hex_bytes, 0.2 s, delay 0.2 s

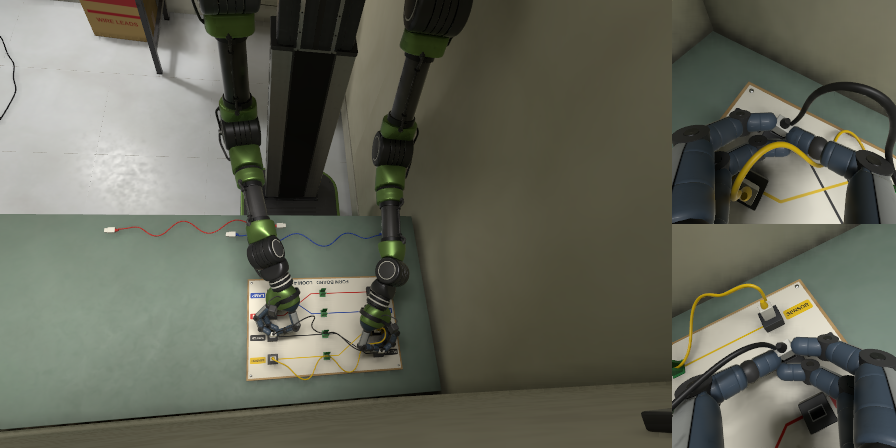R 31 1111 175, -13 69 -71, -95 11 28, 1, tips 0 -11 130, 12 14 131, -12 0 127. L 327 1112 139, 27 68 -68, -89 -9 -44, 0, tips 0 10 129, 12 -15 132, -12 0 127. Base. Camera 1162, 16 89 42, 98 -18 0

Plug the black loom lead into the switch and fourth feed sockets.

7F37FE80D80E7FB81AFFF8008008008008008008008008007F280C8157D87F47D1FFF800800800800800800800800800800800800
